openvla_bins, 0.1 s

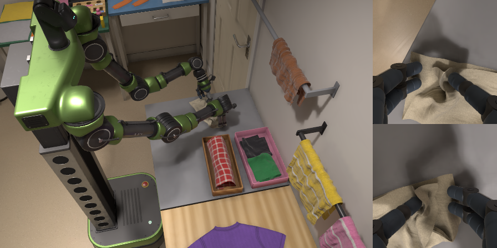R 187 -20 1747, 8 60 80, 16 78 -60, 32, tips 0 -25 145, 12 24 147, -12 24 146. L 109 -151 1850, 9 60 80, 60 61 -52, 33, tips 0 26 146, 12 -24 147, -12 -24 147. Base. Camera 1397, -3 -61 -79

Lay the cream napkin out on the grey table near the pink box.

128 129 127 128 128 128 65 128 128 128 128 128 128 128 128 128 128 127 129 128 128 128 65 128 128 128 128 128 128 128 128 128 128 128 128
